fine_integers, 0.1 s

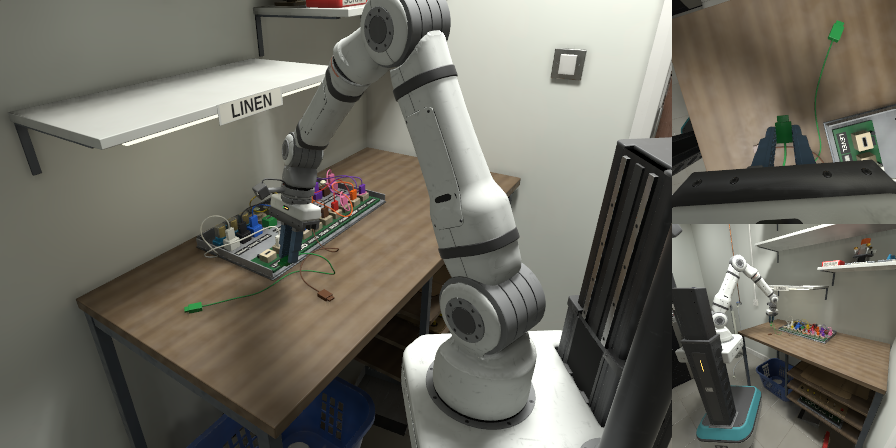R 382 -329 112, 19 18 -96, 68 -73 -1, 21. Base. Camera 268 553 651, 1 -88 -47, -100 1 -4
38221,-32948,11214,-28093,-10978,-3750,2071,0,0,0

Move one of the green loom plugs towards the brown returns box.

34726,-33908,11393,-26247,-14150,-3571,0,-6,-1,4
